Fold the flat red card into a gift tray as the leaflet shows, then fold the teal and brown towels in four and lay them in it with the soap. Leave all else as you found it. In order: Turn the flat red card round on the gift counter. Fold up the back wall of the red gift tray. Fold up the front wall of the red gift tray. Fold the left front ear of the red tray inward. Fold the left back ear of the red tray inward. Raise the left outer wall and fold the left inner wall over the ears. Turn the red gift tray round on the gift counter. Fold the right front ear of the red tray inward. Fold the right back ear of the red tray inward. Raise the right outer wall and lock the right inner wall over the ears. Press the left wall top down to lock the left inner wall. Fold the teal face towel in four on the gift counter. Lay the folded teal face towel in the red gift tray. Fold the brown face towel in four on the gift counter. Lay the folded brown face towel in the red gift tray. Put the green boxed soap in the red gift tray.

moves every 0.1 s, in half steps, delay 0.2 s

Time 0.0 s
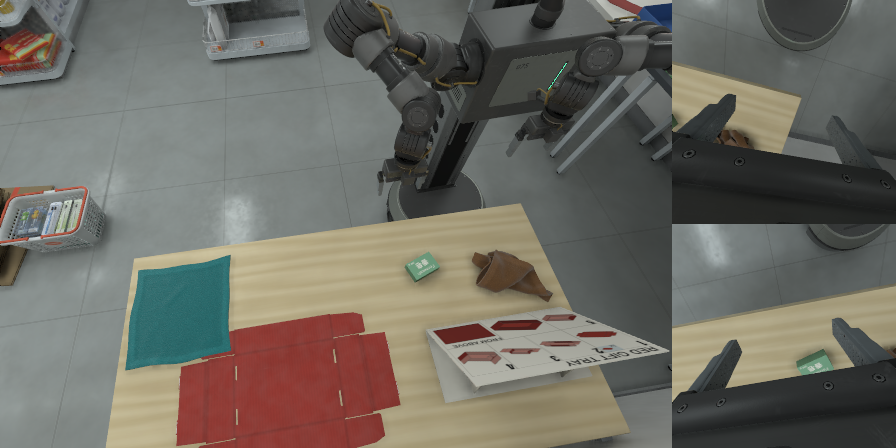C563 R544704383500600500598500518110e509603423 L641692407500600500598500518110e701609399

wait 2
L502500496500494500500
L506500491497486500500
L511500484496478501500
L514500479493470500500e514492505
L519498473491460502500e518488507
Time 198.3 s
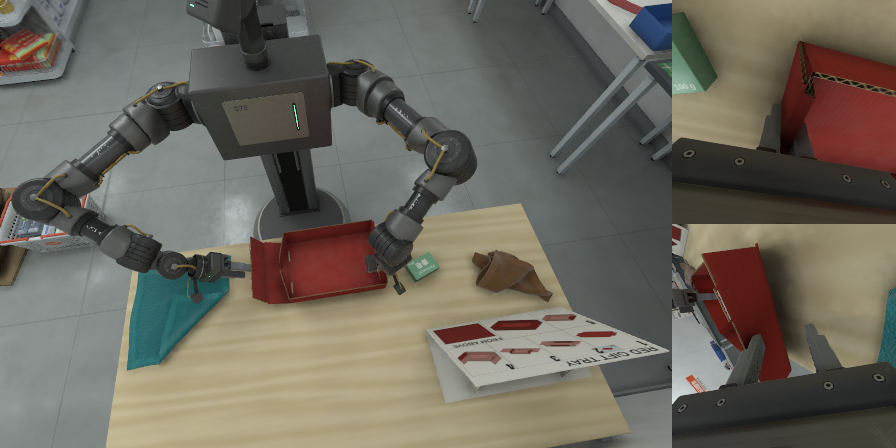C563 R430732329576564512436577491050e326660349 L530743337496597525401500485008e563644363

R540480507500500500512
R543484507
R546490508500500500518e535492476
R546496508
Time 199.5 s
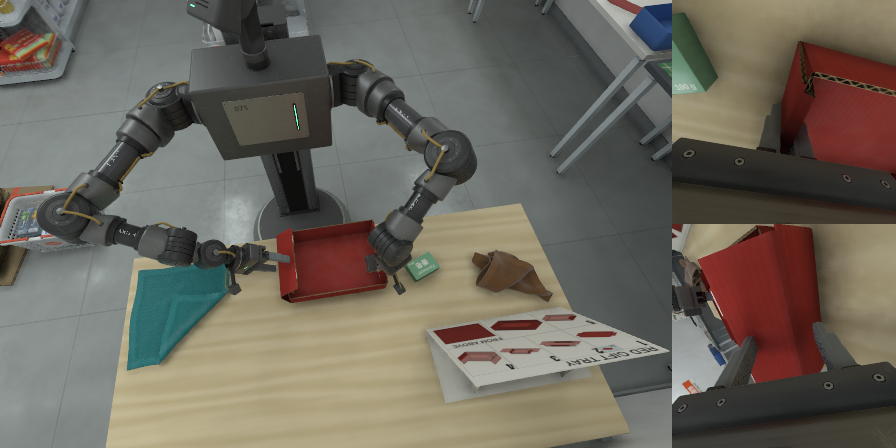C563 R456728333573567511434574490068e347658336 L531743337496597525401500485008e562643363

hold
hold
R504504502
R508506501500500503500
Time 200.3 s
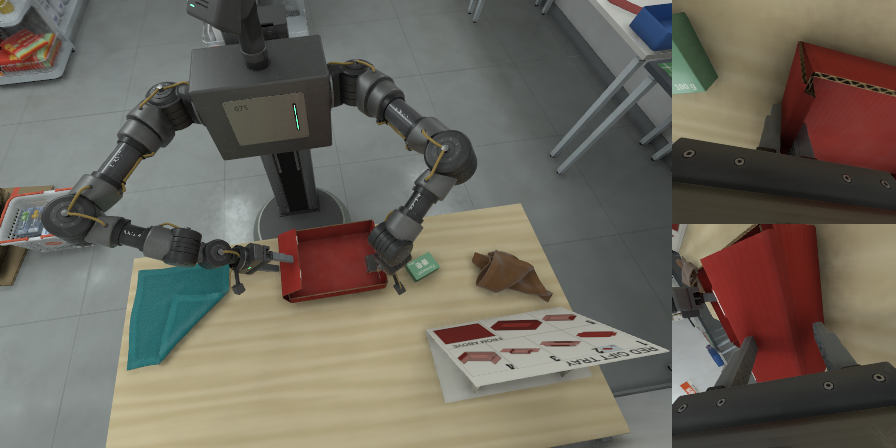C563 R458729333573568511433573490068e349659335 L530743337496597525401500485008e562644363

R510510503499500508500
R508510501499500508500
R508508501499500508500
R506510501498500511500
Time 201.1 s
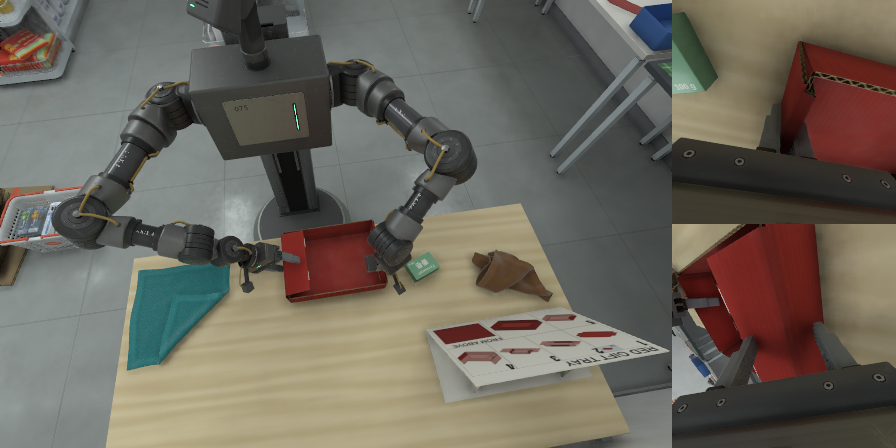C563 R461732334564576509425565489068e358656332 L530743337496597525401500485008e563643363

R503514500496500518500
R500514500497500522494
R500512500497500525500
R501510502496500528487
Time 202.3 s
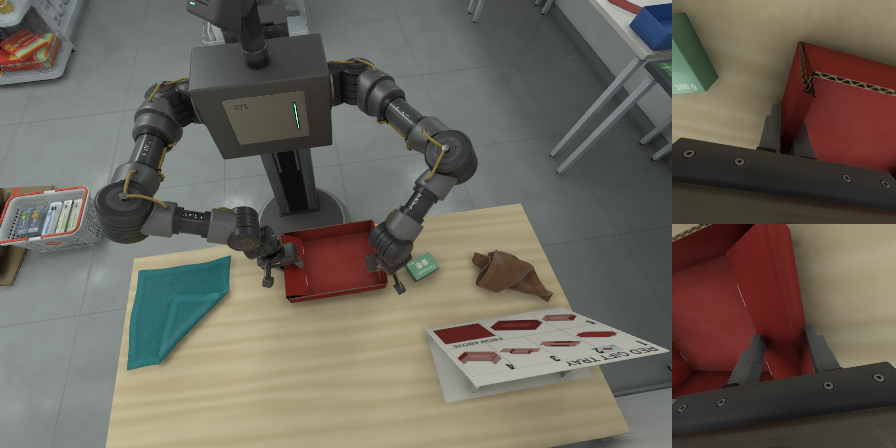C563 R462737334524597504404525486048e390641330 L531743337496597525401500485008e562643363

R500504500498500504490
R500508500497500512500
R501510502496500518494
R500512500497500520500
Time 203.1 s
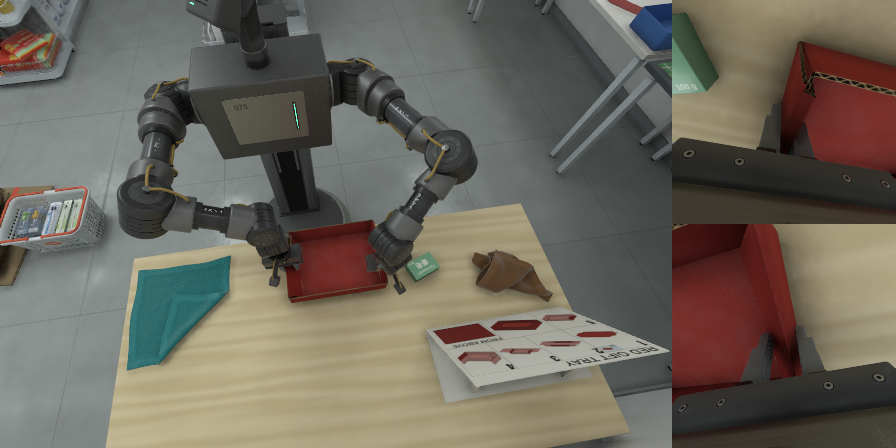C563 R460739334506600501401506485029e403639332 L531743337496597525401500485008e562643363

R492516499499500508484
R489514498e511502504
R492512499501500502490
R492508499502500499490
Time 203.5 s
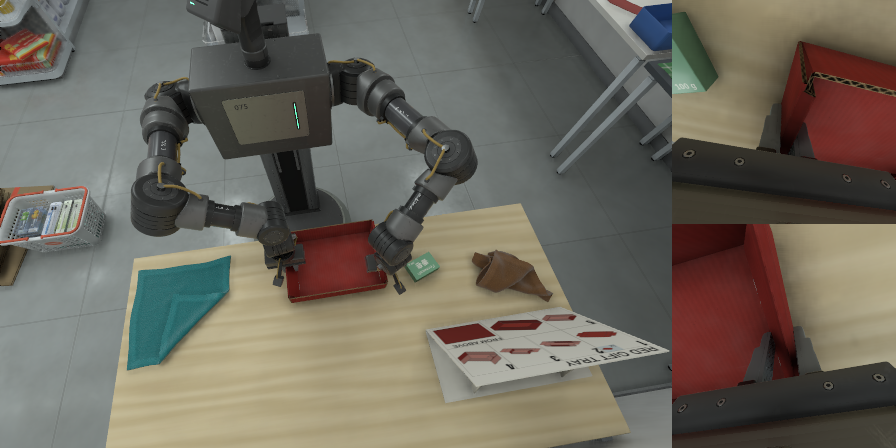C563 R459741333500600499401500485022e407639333 L531743337496597525401500485008e562643363

R494508499502500499491
R494506499500500500491
R497504500500500500493
R500504500500500500494
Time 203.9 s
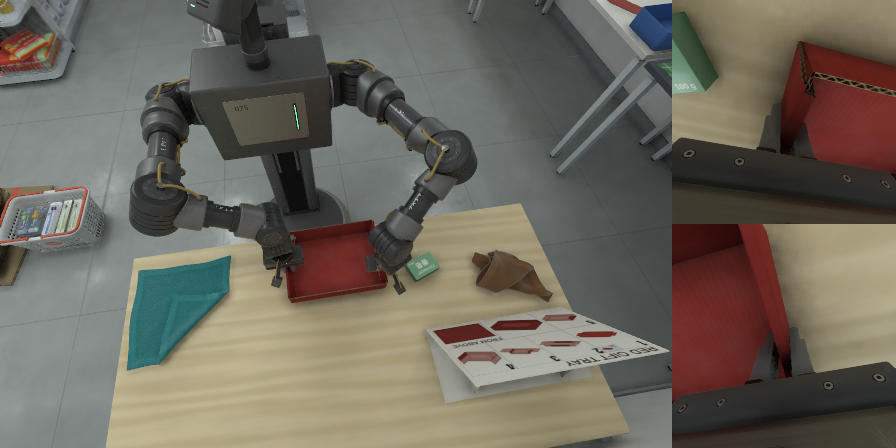C563 R458742333500600500401500485014e407639333 L531743337496597525401500485008e562644363

R500504500500500500494
R500504500500500500494
R500502500500500500495
R503502500500500500495
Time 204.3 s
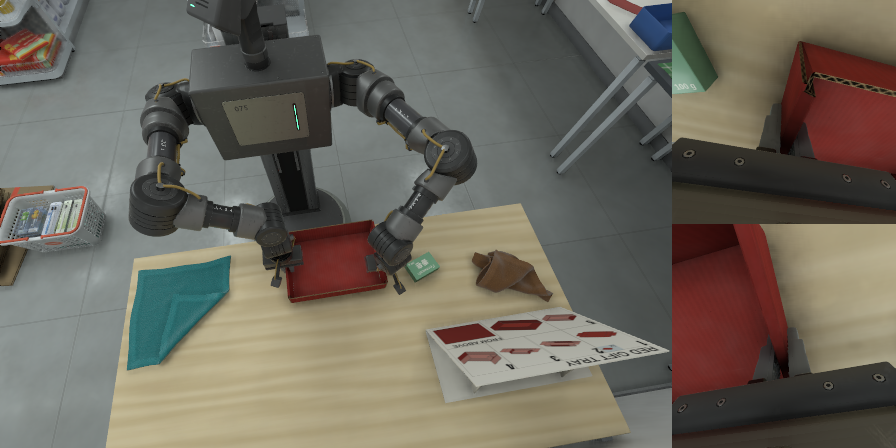C563 R458742333500600500401500485010e406639333 L530743337496597525401500485008e563644363

R503502500500500500495
hold
hold
hold
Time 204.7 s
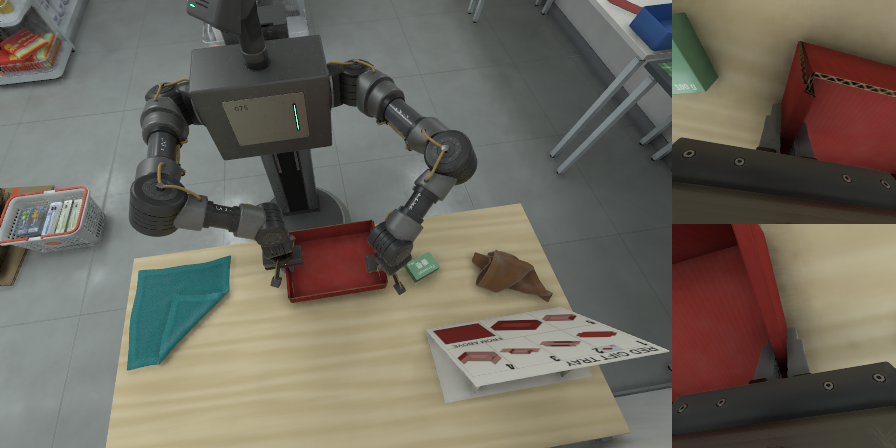C563 R458742333500600500401500485009e407639333 L531743337496597525401500485008e563644363

hold
hold
R503502500502500499508
hold
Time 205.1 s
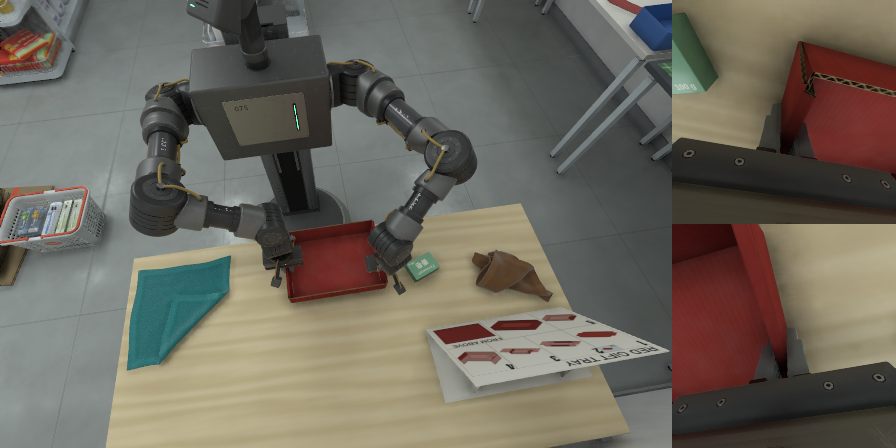C563 R458742333499600500401499485009e407639333 L531743337496597525401500485008e563644363

R503502500499500498500
R502502499493500498500
R503500498485500497500
R502500496479500496500
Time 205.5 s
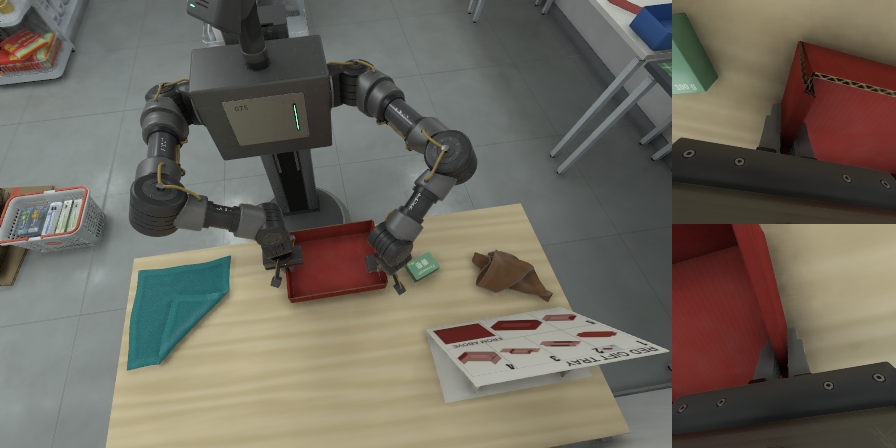C563 R458742333500600499401500485010e407639333 L531743337496597525401500485008e563644363

R504498495476500495500
R504498495474500495500
R504496495474500495508
R504496495474500495500
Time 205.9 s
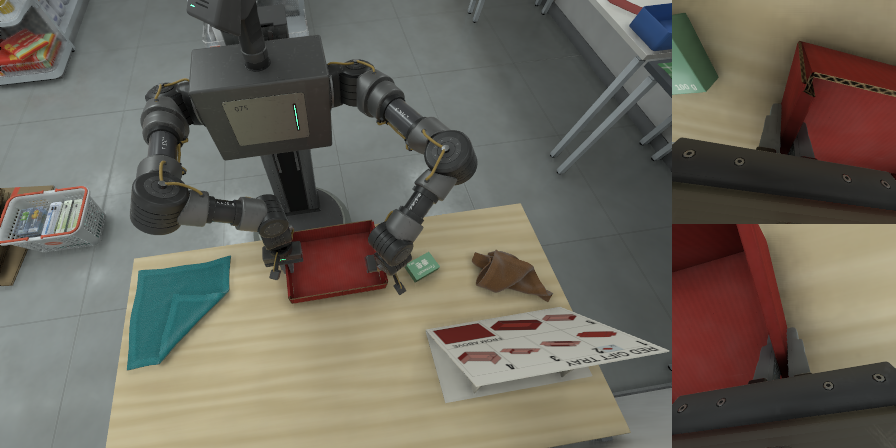C563 R458742332502599484401500485010e408638334 L531743337496597525401500485008e563644363

R504496495474500495500
R504496495474500495500
R504496495474502495500
R502496496476502495500
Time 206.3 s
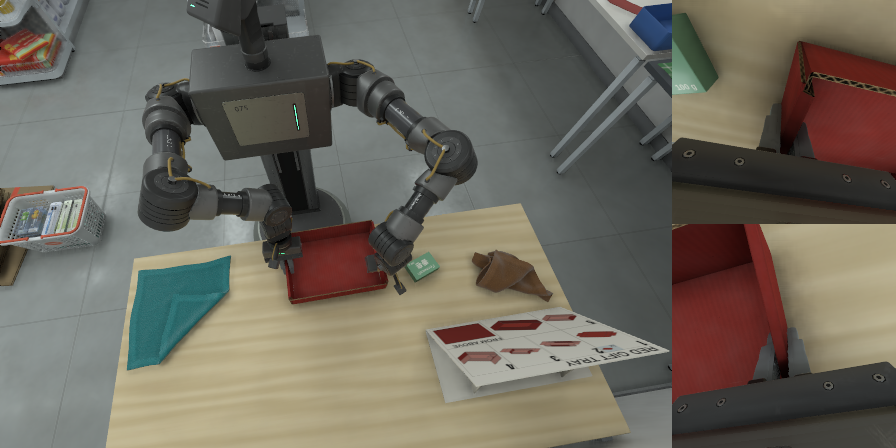C563 R458742331505594466401500484010e412637335 L531743337496597525401500485008e563644363

R502496496482500496500
R502498496488500497500
hold
R502500499497502500500
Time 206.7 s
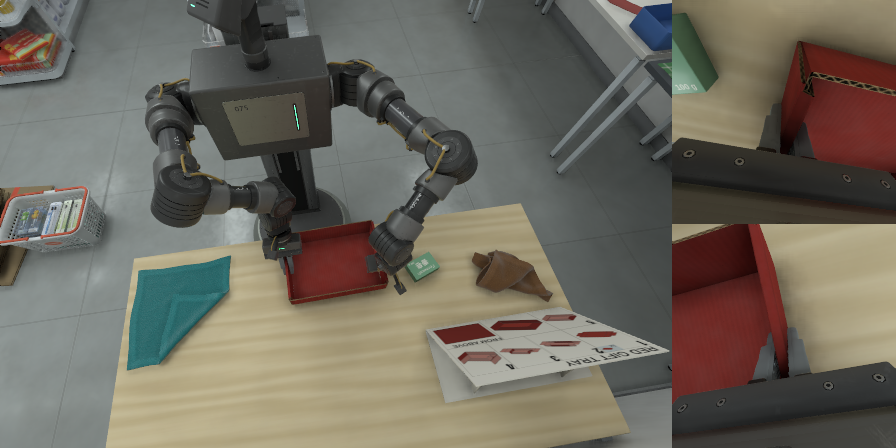C563 R458741330507588452401500484010e418637337 L531743337496597525401500484008e563644363

hold
hold
hold
R500500500
R497500500
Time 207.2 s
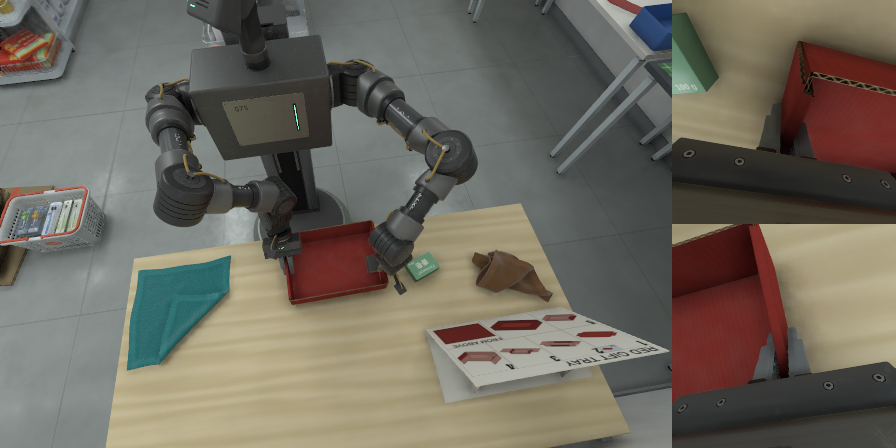C563 R458741330507587451401500485010e420637338 L531743337496597525401500484008e563644363

R497502500
R499504498
R499508498
R499510498e499518496
R500512500e494524492
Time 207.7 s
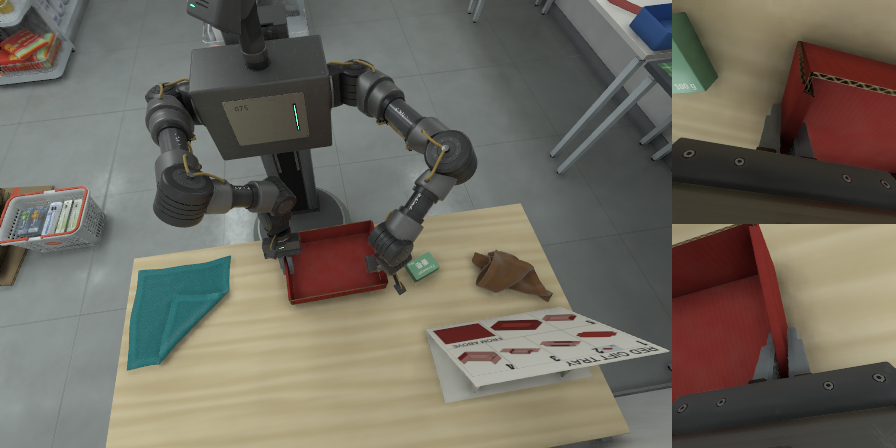C563 R458741330508587451401500485010e419637338 L530743337496597525401500484008e563644363

R500514500e495524494
R500514500
R500512500
R500514500
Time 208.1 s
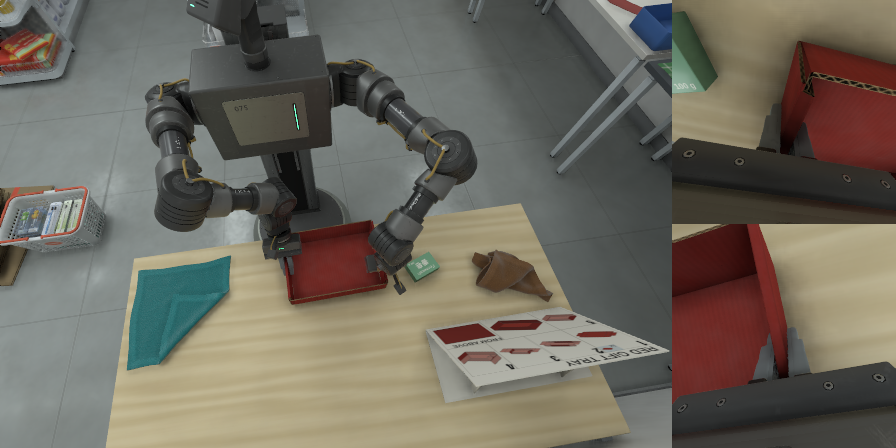C563 R458742330508587451401500485010e418641337 L530743337496597525401500484008e563644363

R500516500
R499518498
R500518497
R500520497
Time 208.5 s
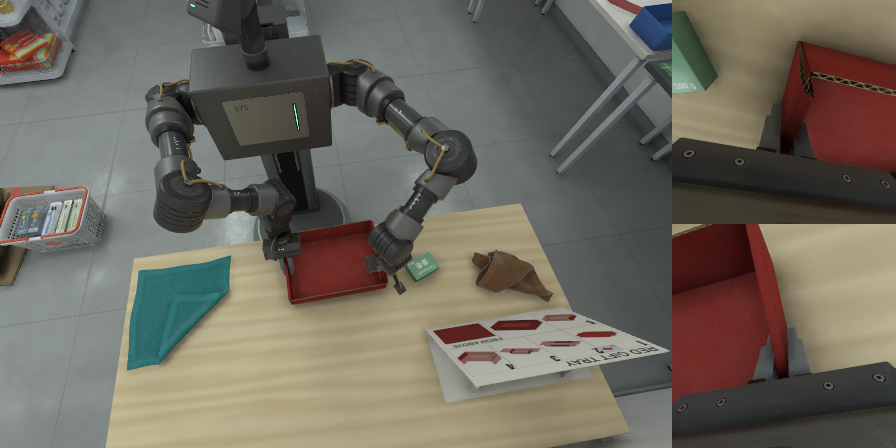C563 R458743331507587452401500485010e417641336 L530743337496597525401500484008e563644363

R500522497
R500524497
R499524496
hold
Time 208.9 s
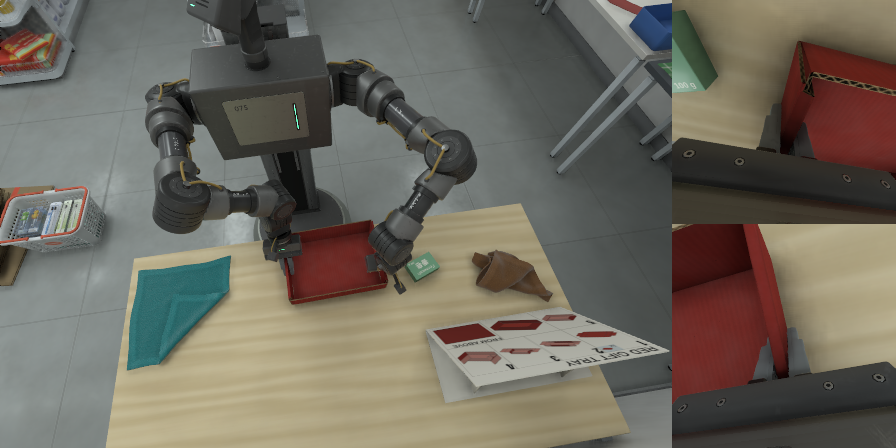C563 R458744331507588454401500485011e417642336 L530743337496597525401500484008e563644363

hold
hold
hold
hold
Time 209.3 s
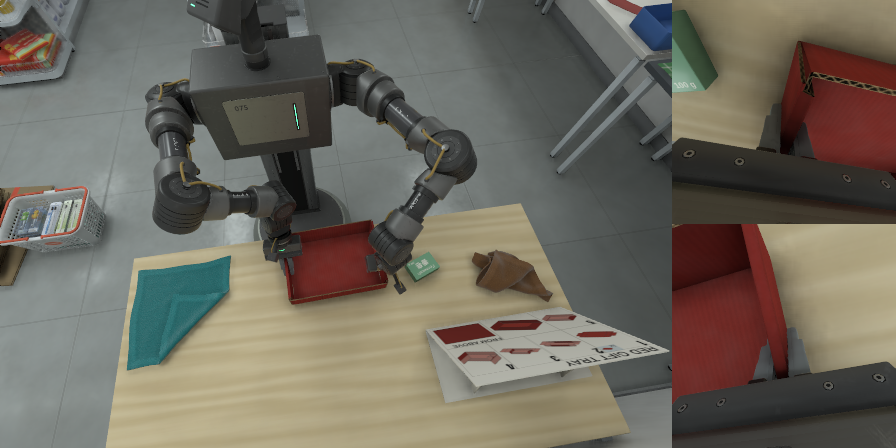C563 R458744331507589454401500485010e417642336 L530743337496597525401500484008e563644363

hold
R501522494
R501524494
R501526494
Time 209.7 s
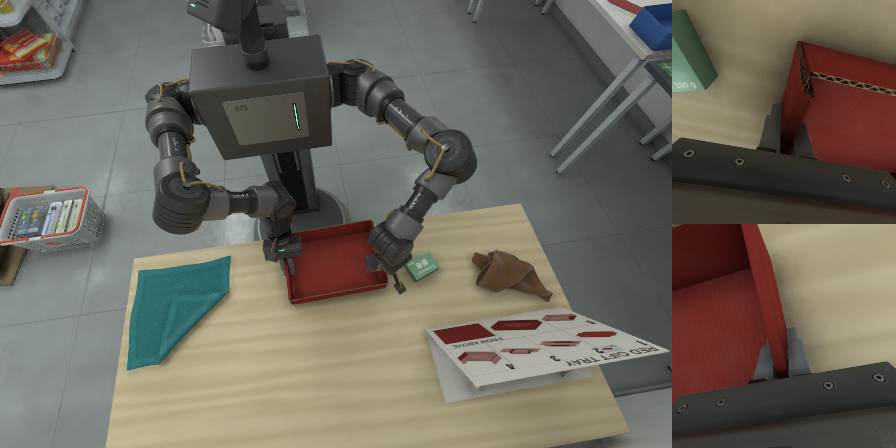C563 R458744331507589454401500485010e417642336 L531743337496597525401500484008e563644363

R501528494 L499500498
R501528494
hold
R500528493
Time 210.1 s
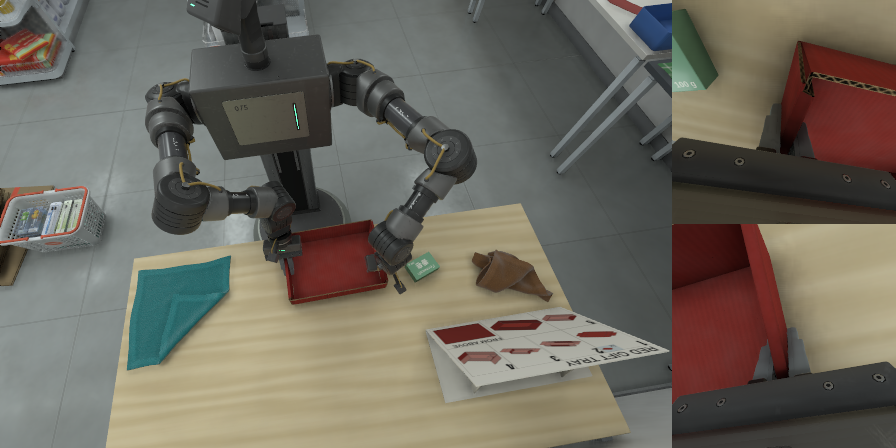C563 R458745331507589455401500485010e416643335 L531743337496597525401500484008e563644363

hold
hold
hold
hold
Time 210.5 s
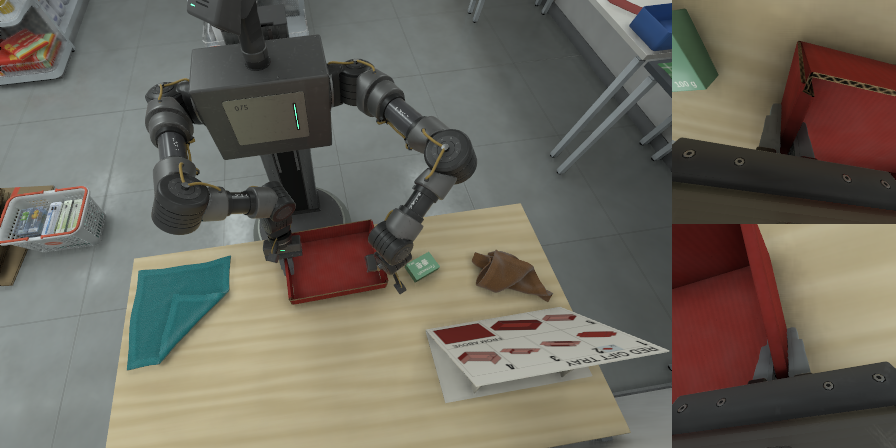C563 R458745331507589455401500485010e416643335 L531743337496597525401500484008e563644363

hold
hold
R500528493487500500490
hold
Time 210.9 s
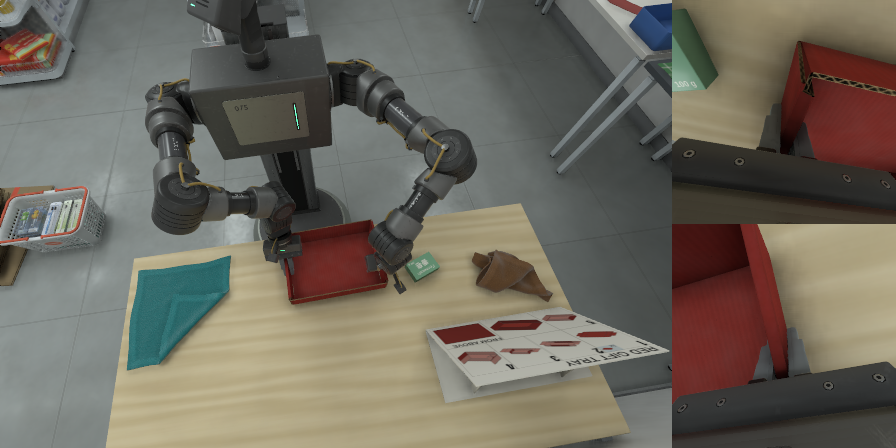C563 R458745331507589455401500485010e416643335 L531743337496597525401500484008e563644363

hold
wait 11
R500526493488500497509
hold
hold
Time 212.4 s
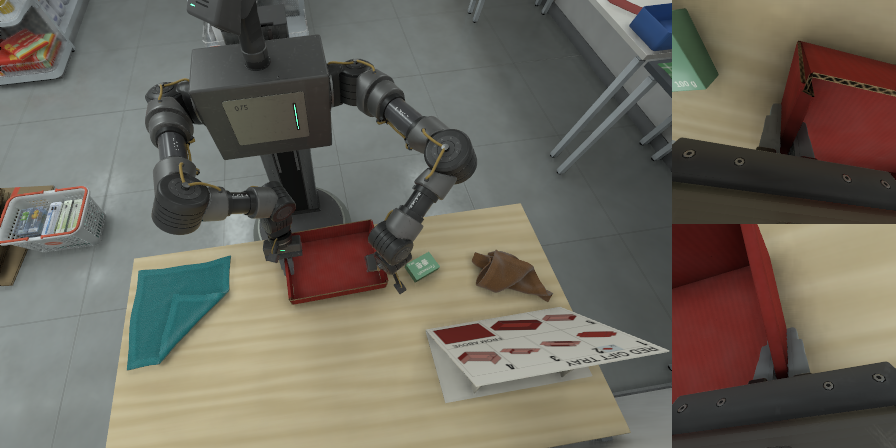C563 R458745331507589455401500485010e416643335 L531743337496597525401500484008e563644363

R500528493
R500528493487500500500
R500530493
R500532493
R500534493
hold
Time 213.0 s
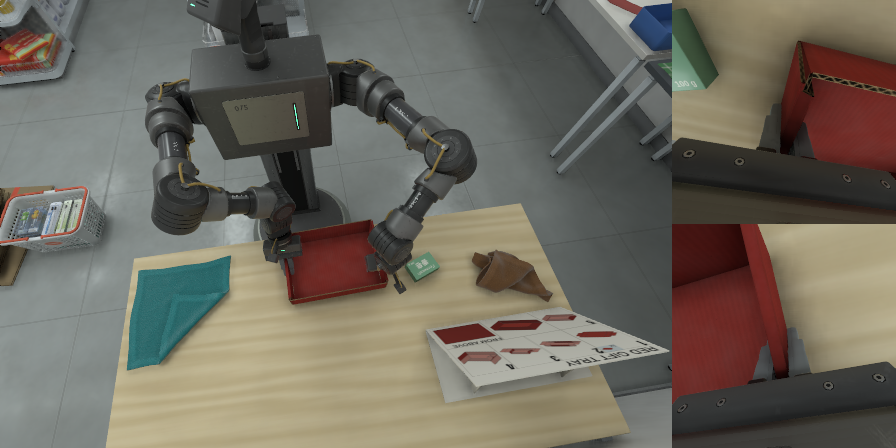C563 R458745331507590456401500485010e416643335 L531743337496597525401500484008e563644363

hold
hold
hold
hold
hold
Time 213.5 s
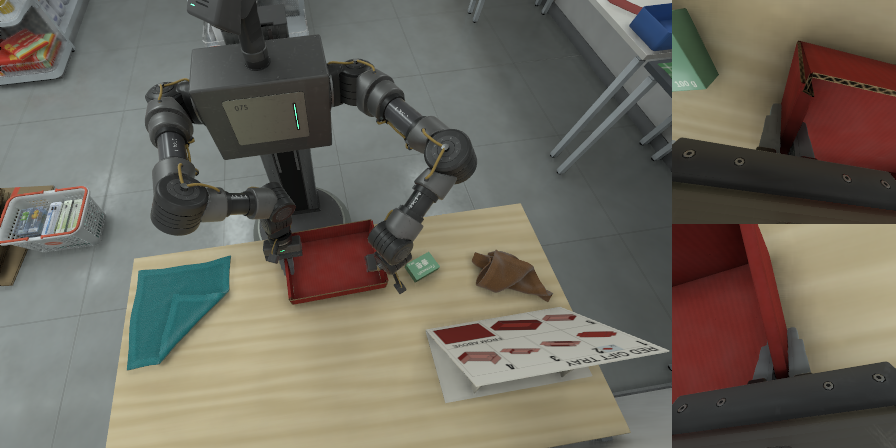C563 R458745331507590457401500485010e415643335 L531743337496597525401500484008e563644363

hold
R500526490 L499500496501502502508
R500522490
R500516490
R501512492
R501510492
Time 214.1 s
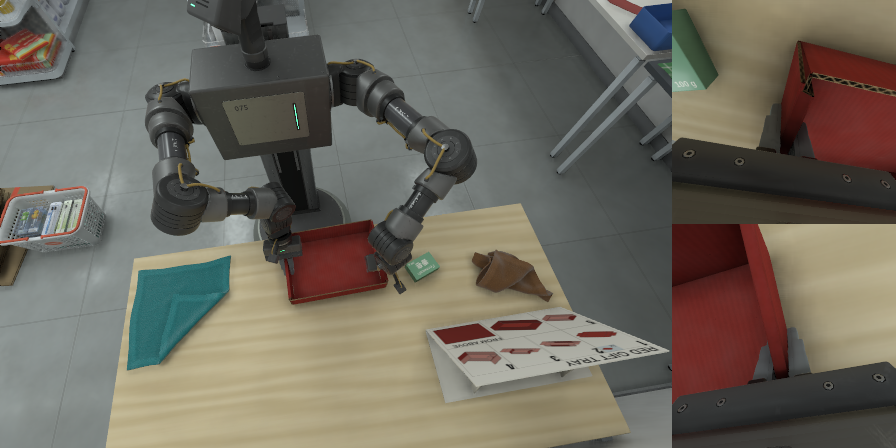C563 R458745331507590456401500485010e415643335 L530743337496597525401500485009e563644363

R500508493 L499502498500500500508
L499500498497500500500
R501510494 L500500497494502499500
L499500496489502498500
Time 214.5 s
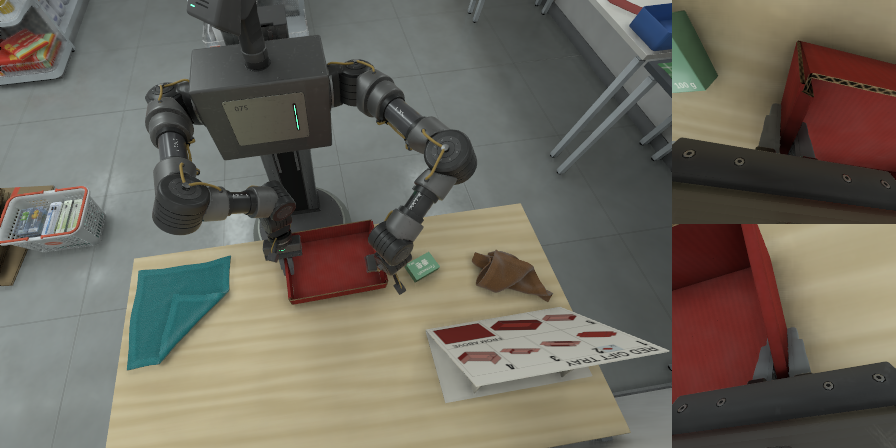C563 R458744331507589454401500486011e416643336 L530743337496597525401500485009e563644363

L501500494480500497500
L501500494475500497500
L502500493472500496500
L501500492469500496500
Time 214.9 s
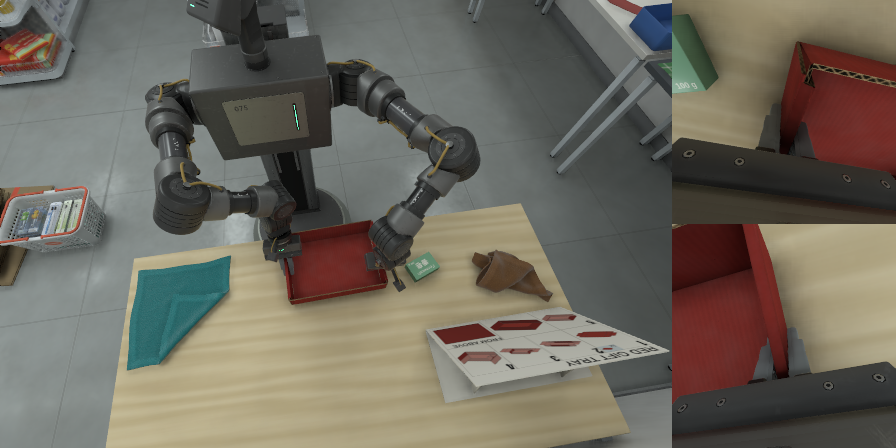C563 R458744331507588454401500485010e417643336 L530743337497598517401500485009e566643365

L501500492469500496500
L501500492468502497500
L501498492468502497500
L502498493469500496500
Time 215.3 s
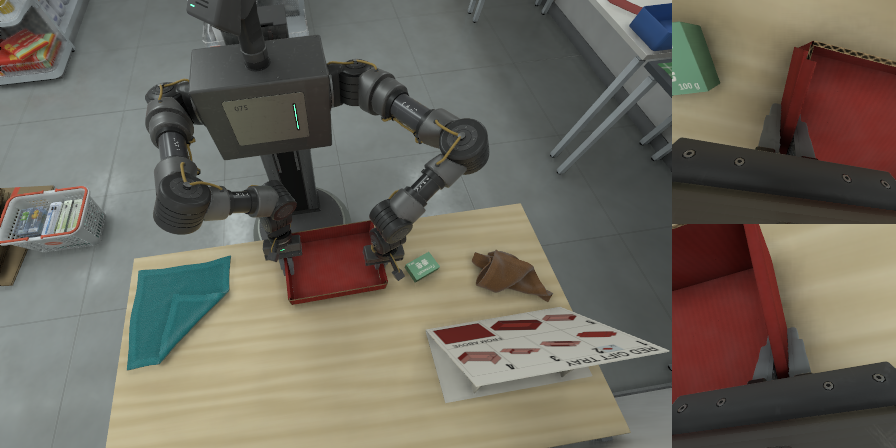C563 R458744331507588453401500485011e417643336 L530743335501600496401500485009e572642370

L502498493469500496508
L501498492469502496500e509504508
L501496492469502496500
L502496493472500496500
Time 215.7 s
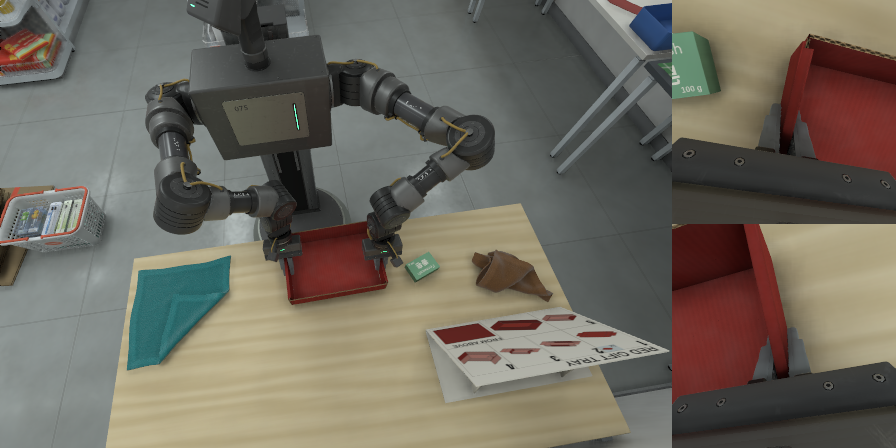C563 R458744331507588453401500485011e417643336 L531742334504596473401500485010e576643373

L501498494478500497500
L502498496483502498500
L500498497490502500500
hold
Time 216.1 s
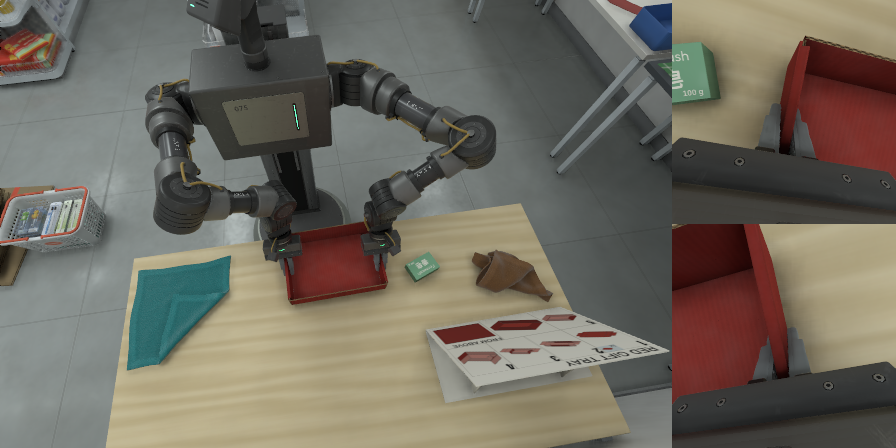C563 R458744331507588453401500485011e417643336 L531741333506589455401499485010e577645375

hold
L502506499
L502510499
L500510497
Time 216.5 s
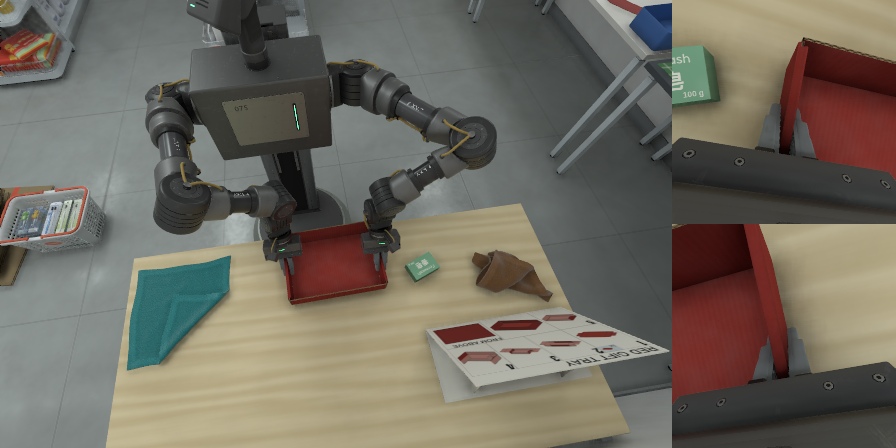C563 R458744331507588453401500485011e417643336 L531741333506587451401499485010e578646375

L502514499
L500516500
L500518500502500499500
L500518500
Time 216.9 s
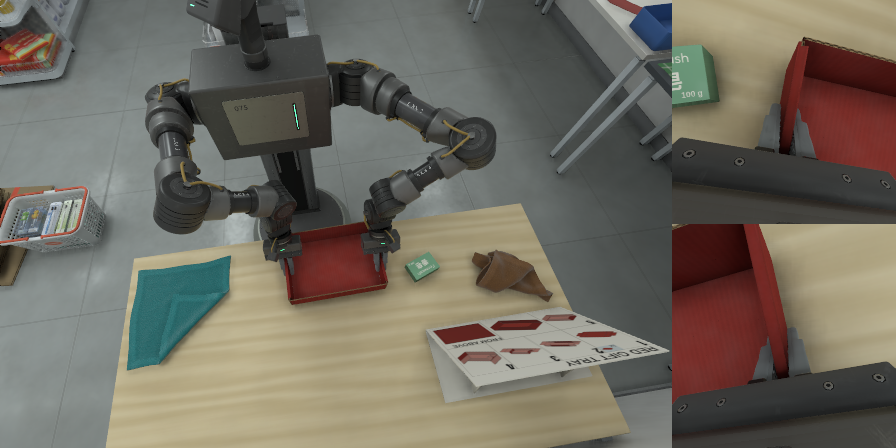C563 R458744331507588453401500486010e417643336 L531742333506586450401499485010e578647375

L500520497
L500522497
L500524497
L500526497
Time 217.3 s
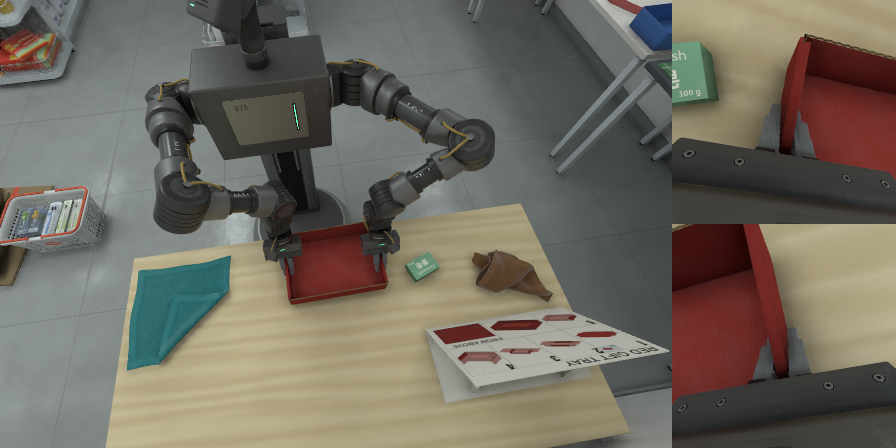C563 R458744331507588453401500486010e417643336 L531743333507587452401500485010e578648375

L500528497e507534500
L499530496e508540504
L499530496e510546507
L501532494e510540503
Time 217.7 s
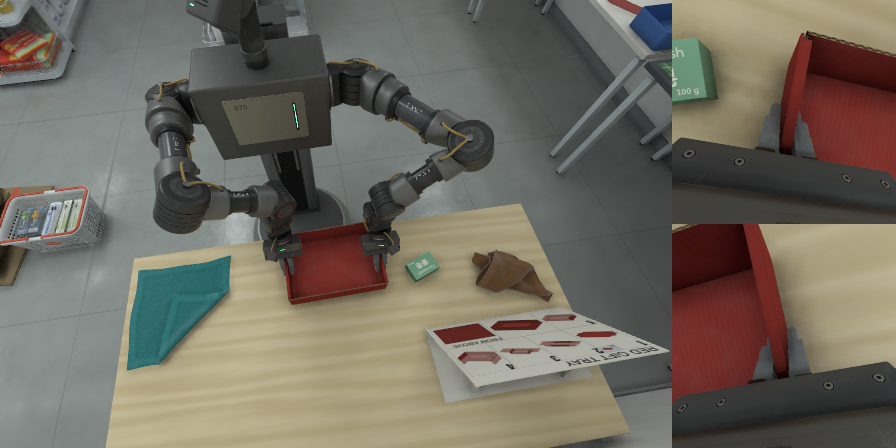C563 R458744331507588453401500486010e417643336 L531744333507588453401500485010e578649375

L501534494
hold
hold
hold
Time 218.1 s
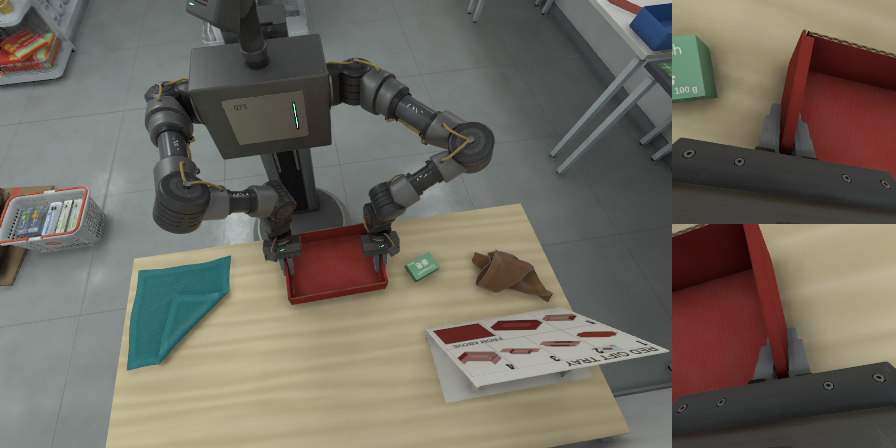C563 R458744331507588453401500486010e417643336 L531745333507589455401500485010e579651375

hold
hold
R502508496493498500520 L501520492486502498520
R502504496 L501510492
R502498496 L501498492
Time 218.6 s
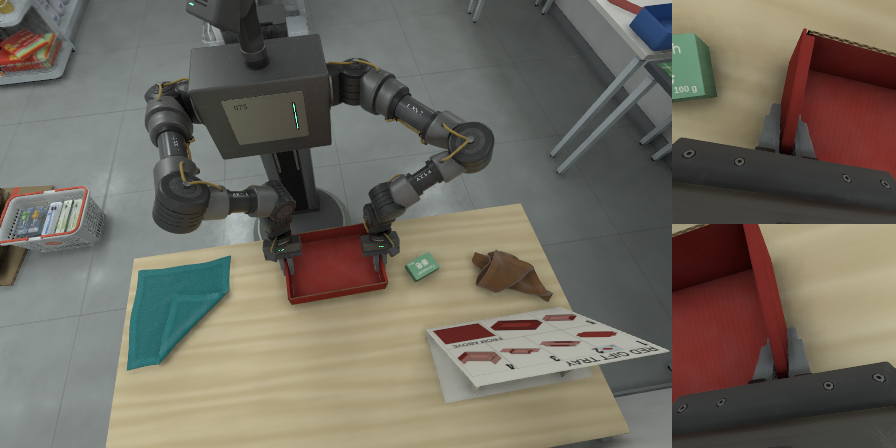C563 R458744331507588453401500486010e417643336 L531745334507589456401500485010e579651375

R500494497 L501490492
R500490497494500499500 L501486494492500499500
R500484497 L499480496
R499470498 L497468500
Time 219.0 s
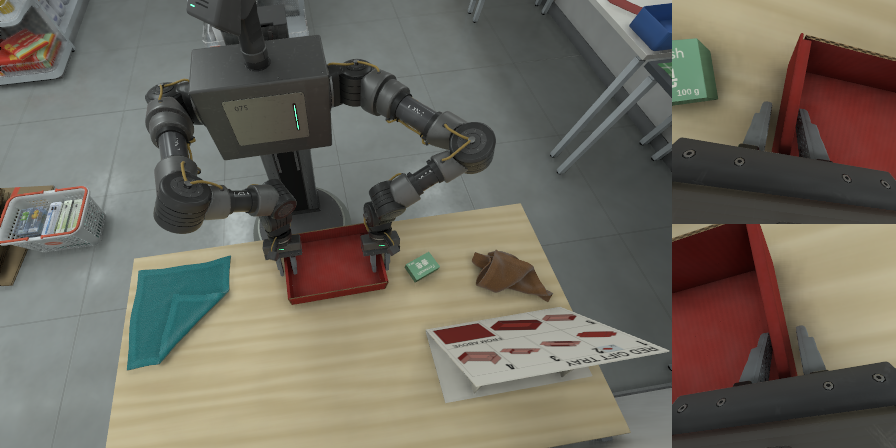C563 R458743331507587452401500485030e417642336 L531743333507588453401500485030e579650375

R498458501 L498458501
R498450501 L498450501
R500446500 L500446500
R494446499 L501446502
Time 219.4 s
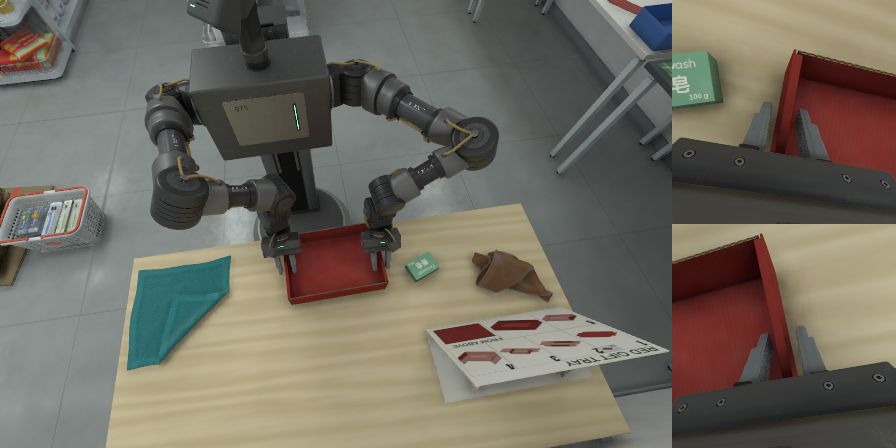C563 R458737330507587451401500485030e417637337 L531737333507587451401499485030e579646376

R486450501e476450508 L504450505e501454512
R470454503508500501500 L504452512506500501500
R458456504514500502530 L505454519514500502530
R445456504517500502500 L505456524517500502500
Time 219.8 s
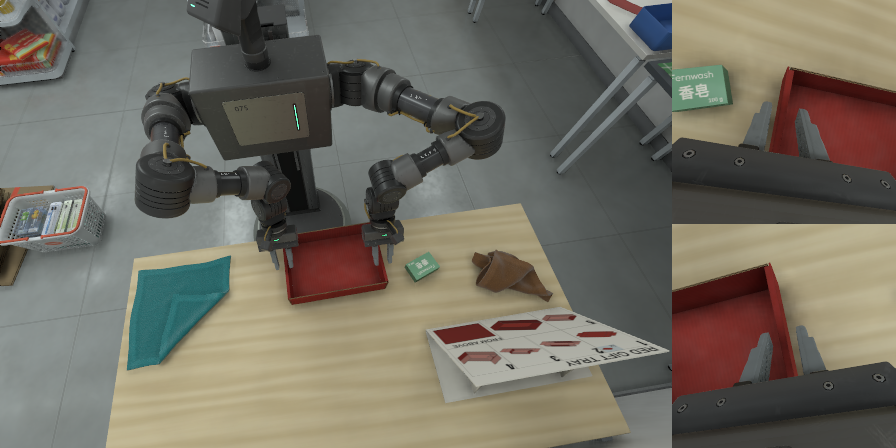C563 R456725330507587451401500485030e411624338 L531724333507587451401499485030e580634380

R439456506517500502500 L507458525518500501500
R438456507520500503500 L508456527518500501500
R436456506520500503500 L508454527518500504500
R436456506517500502500 L509456528518500504500
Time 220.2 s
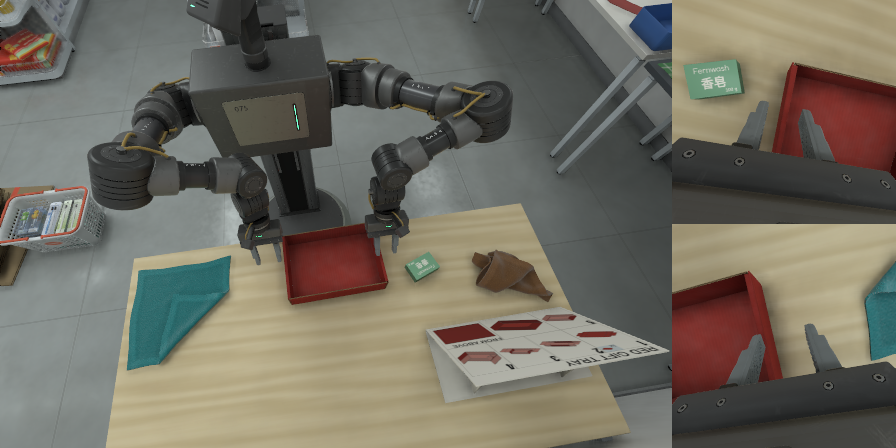C563 R446716331506592460401500485057e397618338 L533716338506592461401500485045e581628384

R438456507517500502500e411468518 L508458527517500502500
R438456507518500504500e414470523 L508456527518500501500e500464523
R436456506518500504500e415476524 L508456527518500501500e495456526
R436458506517500502500e419482526 L508456527517500502500e493452528
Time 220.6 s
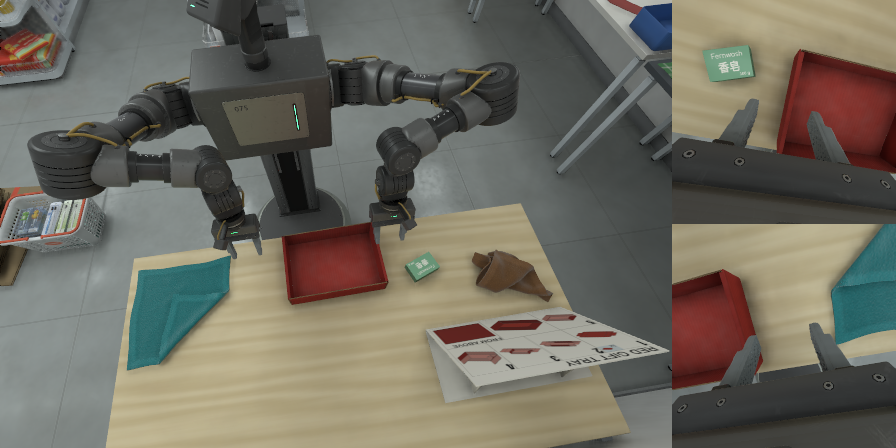C563 R431705333505597474401501485060e372610342 L535705344504597474401500486060e583619391

R439460506517500502500 L507458525517500502500e494460525
R464476505511500502500 L505474516
R488492501
hold
